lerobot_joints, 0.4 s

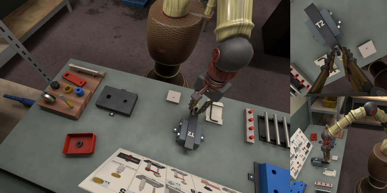R joints -29 34 12 82 0 51 -130, 618 329 99, 0 0 -100, -35 -94 0, 22. Torso joints 228. Base. Camera 952 273 630, -45 -25 -86, -46 89 -1
{"j1.pos": -29.3, "j2.pos": 34.5, "j3.pos": 12.4, "j4.pos": 81.6, "j5.pos": -0.1, "j6.pos": 51.3, "j7.pos": -130.4, "grip.pos": 17, "t1.pos": 227.7, "forward.pos": 0.0, "left.pos": 0.0, "turn_left.pos": 0.0}

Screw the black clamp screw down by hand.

{"j1.pos": -29.1, "j2.pos": 34.3, "j3.pos": 12.9, "j4.pos": 81.5, "j5.pos": 0.3, "j6.pos": 51.3, "j7.pos": -165.3, "grip.pos": 17, "t1.pos": 227.7, "forward.pos": 0.0, "left.pos": 0.0, "turn_left.pos": 0.0}
